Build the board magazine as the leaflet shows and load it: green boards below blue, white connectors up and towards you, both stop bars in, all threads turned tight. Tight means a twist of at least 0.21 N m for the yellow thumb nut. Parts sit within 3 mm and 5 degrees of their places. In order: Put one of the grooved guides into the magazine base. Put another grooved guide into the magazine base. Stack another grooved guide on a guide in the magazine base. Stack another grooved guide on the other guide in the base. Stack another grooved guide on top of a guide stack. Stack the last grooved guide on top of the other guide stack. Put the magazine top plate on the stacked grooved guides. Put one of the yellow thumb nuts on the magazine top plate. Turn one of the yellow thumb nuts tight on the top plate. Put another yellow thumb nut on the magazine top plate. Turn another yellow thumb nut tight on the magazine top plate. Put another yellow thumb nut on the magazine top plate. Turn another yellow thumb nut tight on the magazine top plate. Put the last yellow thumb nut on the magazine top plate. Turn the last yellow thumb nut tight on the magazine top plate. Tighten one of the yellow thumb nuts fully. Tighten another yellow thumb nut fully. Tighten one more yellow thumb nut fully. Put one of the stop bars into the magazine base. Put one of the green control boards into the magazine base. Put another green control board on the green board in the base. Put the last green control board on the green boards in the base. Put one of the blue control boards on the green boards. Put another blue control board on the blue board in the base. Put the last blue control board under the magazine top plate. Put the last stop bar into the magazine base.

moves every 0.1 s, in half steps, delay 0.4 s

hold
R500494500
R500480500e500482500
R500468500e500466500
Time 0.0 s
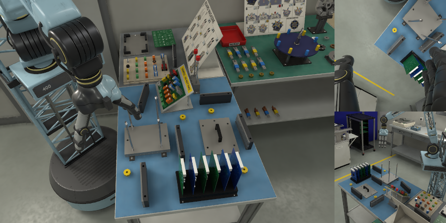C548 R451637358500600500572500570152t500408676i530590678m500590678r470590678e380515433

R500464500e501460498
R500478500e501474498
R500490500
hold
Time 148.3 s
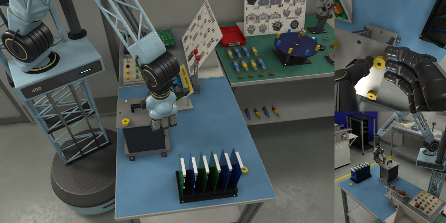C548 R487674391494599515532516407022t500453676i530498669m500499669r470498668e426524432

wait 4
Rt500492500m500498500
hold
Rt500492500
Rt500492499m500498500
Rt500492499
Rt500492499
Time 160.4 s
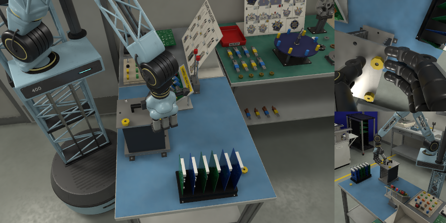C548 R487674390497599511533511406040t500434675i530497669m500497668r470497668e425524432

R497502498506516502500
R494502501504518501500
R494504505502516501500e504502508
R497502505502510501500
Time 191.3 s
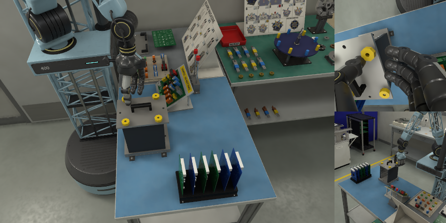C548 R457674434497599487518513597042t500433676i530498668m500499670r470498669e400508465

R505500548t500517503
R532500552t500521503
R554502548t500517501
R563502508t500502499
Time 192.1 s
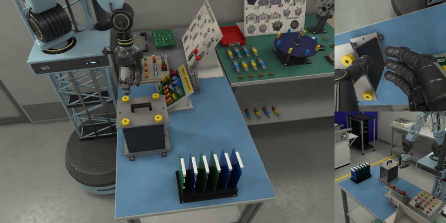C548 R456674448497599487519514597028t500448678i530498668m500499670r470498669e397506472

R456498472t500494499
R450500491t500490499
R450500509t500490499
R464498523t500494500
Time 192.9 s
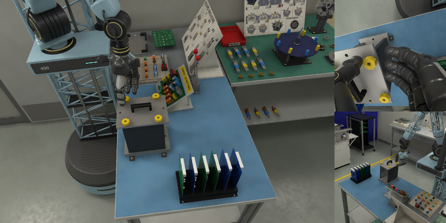C548 R451674435498599487518513598048t500427675i530498668m500499670r470498669e397507467

R555502546t500528500
R567502508
R557502464t500499500
R521500439t500487500
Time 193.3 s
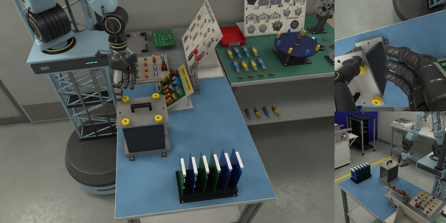C548 R449674443497599487520513597045t500431676i530498668m500499670r470498669e395506472

R485500438t500485500
R463498455t500489500
R458498473t500491499
R448500490t500485499
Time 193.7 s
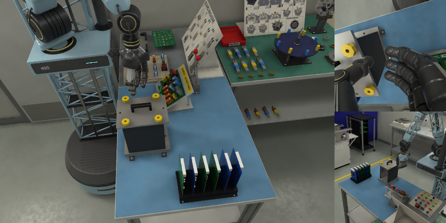C548 R461674442497599487519513597026t500449676i530498668m500499670r470498669e401508469

R445500508t500485498
R461498524
R480500532t500499501
R492500539t500508501
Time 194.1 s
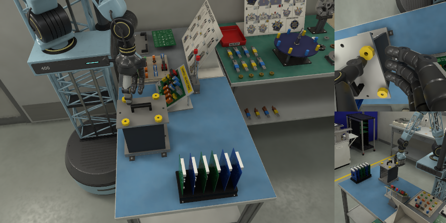C548 R456674434498599487516513598042t500434676i530498668m500499670r470498669e399508466

R502500546t500515501
R527500551t500525501
R554500548t500530501
R569502510t500526500
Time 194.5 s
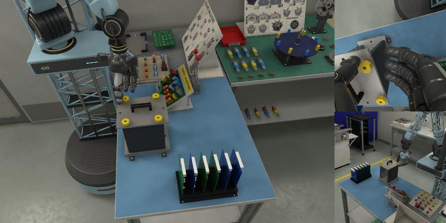C548 R449674438498599487518513597053t500422674i530498668m500499670r470498669e395506469

R559502466t500504500
R522500437t500489500
R483500437t500483500
R463498455t500487500
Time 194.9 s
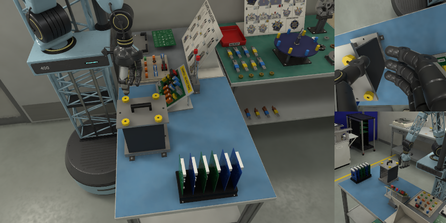C548 R455674448497599487519514597029t500447676i530498668m500499670r470498669e397506472

R460498474t500490500
R448500490t500484499
R442500506t500482497
R458500524t500487498
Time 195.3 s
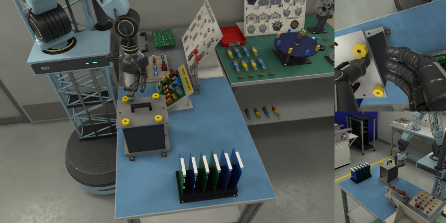C548 R459674436498599487518513598031t500444676i530498668m500499670r470498669e401509466

R480500535t500495500
R494500540t500507501
R502500546t500513502
R525502552t500525502
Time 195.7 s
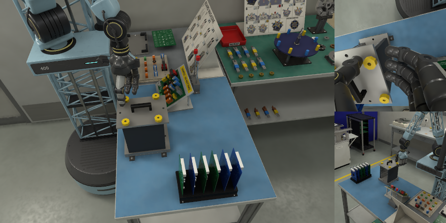C548 R450674435498599487518513598049t500426674i530498668m500499670r470498669e397507467

R549502552t500530501
R545502534t500528500
R518502513t500508500
Rt500491500
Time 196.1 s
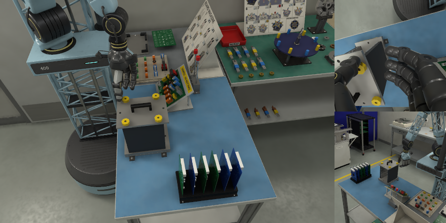C548 R449674443497599487520513597050t500426674i530498668m500499670r470498669e395506471

Rt500485500
R505500496t500487500
R527500475
R542498451e526512474
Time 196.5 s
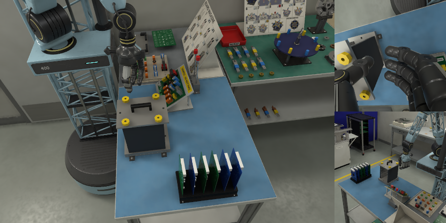C548 R455674449497599487519513597025t500451675i530498668m500499670r470498669e399507472

R522500437e515510476
R486500441
R461498455t500499500
R455498470t500498500
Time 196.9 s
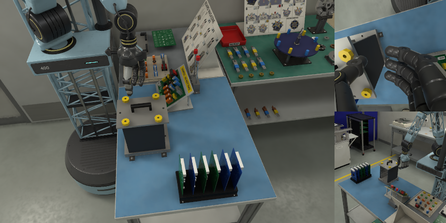C548 R459674446497599487519513597039t500437676i530498668m500499670r470498669e400507470

R453500491t500495500
R451500510t500495500
R463500525t500498501
R477500535t500503502
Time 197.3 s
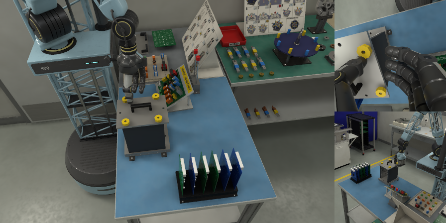C548 R458674435498599488517513598039t500436676i530498668m500499670r470498669e400508466

R492500543t500509502
R503500548t500516502
R529500552t500523501
R551500553t500524499
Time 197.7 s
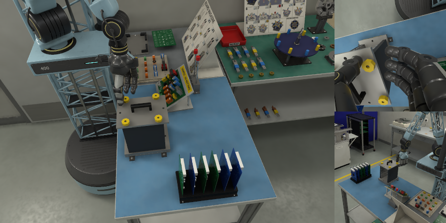C548 R449674436498599487518513597049t500427675i530498668m500499670r470498669e396507468

R541502536t500514498
Rt500497499
Rt500488500
Rt500487500
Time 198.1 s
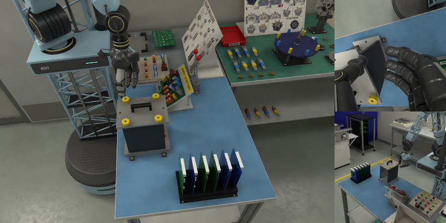C548 R452674446498599487519514597034t500442677i530498668m500499670r470498669e396506472

R505500496t500491500
R526498474t500495500
R542498451
R522500437
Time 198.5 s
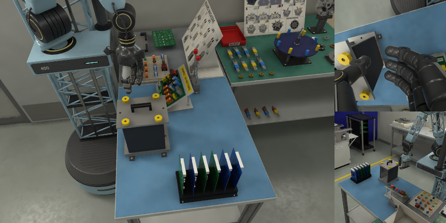C548 R455674449497599487519513597033t500442676i530498668m500499670r470498669e399507472

R487502439t500499500
R461498455
R457498474t500498499
R456500493t500495499
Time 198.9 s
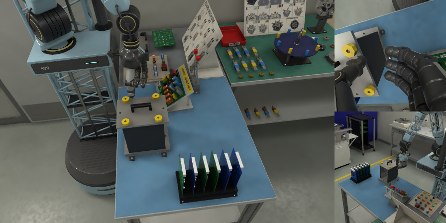C548 R461674442497599487519513597039t500436676i530498668m500499670r470498669e401508469

R455498508t500496500
R465498522t500500501
R476500530t500504502
R492500536t500510503
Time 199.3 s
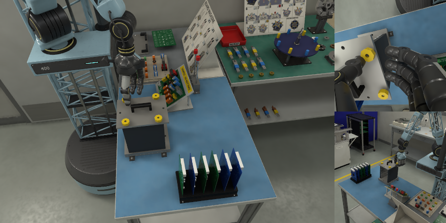C548 R455674434498599488517513598043t500432675i530498668m500499670r470498669e399508465

R501500540t500517503
R502502546t500523502
R496502544t500528501
R483502510t500524498
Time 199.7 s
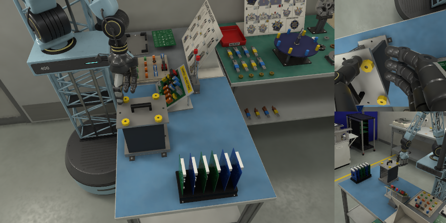C548 R449674437497599487519513597049t500427675i530498668m500499670r470498669e395507469

R467500467t500500498
R478500438t500487499
R503500433t500483500
R534500445t500488500
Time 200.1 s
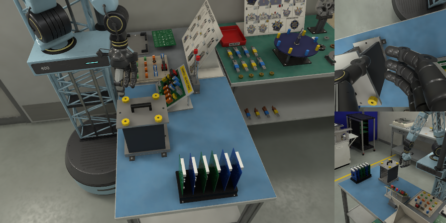C548 R448674445497599487519514597027t500448677i530498668m500499670r470498669e395506472

R546500459
R535500478
hold
R500498500
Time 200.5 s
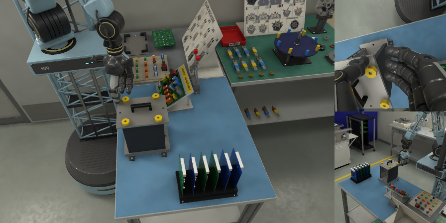C548 R446674434498599487519513597035t500440676i530498668m500499670r470498669e393506469

hold
hold
R500504497497500500500
R499504494494502501500
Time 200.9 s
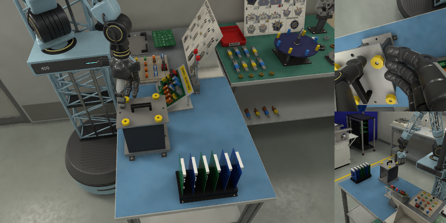C548 R452674430497599487518513597039t500436676i530498668m500499670r470498669e397508464

R501504496494502501500
hold
Rm500499500
hold
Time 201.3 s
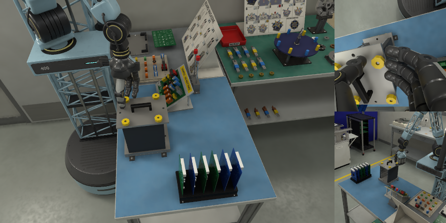C548 R452674429497599486519514597039t500436676i530498668m500499670r470498669e397508465

Rt500513500m500500501
Rt500524500m500499499
Rt500524500m500489493
Rt500520500
Rt500521498
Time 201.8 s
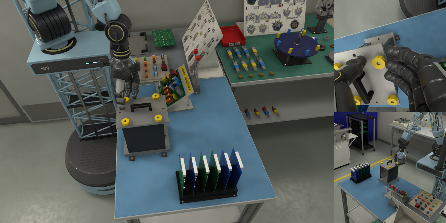C548 R452675429497599484519516597039t500436676i530498668m500499670r470498669e398508465

R499500502t500523497
hold
Rt500521497m500488493
Rm500487492
